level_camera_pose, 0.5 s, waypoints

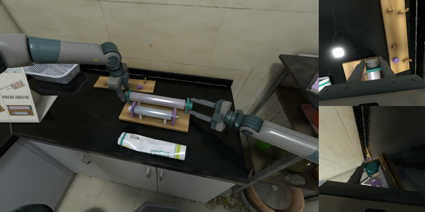R 165 536 470, -74 26 62, -11 86 -49, 54. L -182 533 550, 2 98 18, 21 -18 96, 53. Base. Head 6 49. Camera 1365, 0 75 66, 100 0 0
R541634368426526562489586451054 L455633387502598518521482596053 B500500500 E500500

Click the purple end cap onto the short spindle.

R550630360426529561494588452054
